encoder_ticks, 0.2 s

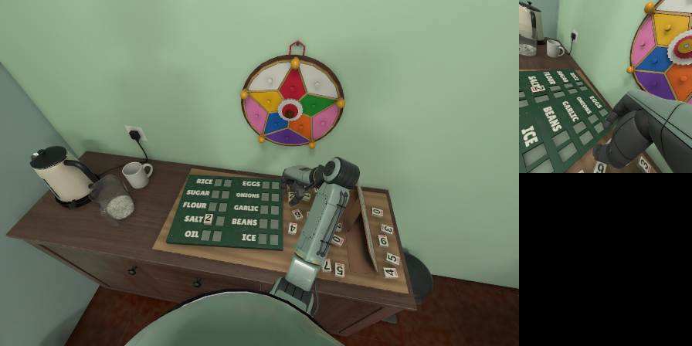R joints 44 21 107 36 -106 -31, 536 -255 165, -2 18 -98, 99 12 1, 21, tips 20 28 149, 20 84 150, 8 52 89, -13 49 80. Torso joints 674. Base. Head -16 49. Camera 105 -22 832, 63 -19 -75, -28 -96 0
2551,2291,3267,2457,839,1701,21,20,28,149,20,84,150,8,52,89,-13,49,80,674,0,0,2048,1861,2602

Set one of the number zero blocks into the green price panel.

2612,2328,3255,2446,832,1749,20,19,28,149,20,84,150,8,52,89,-13,49,80,674,0,0,2048,1862,2602
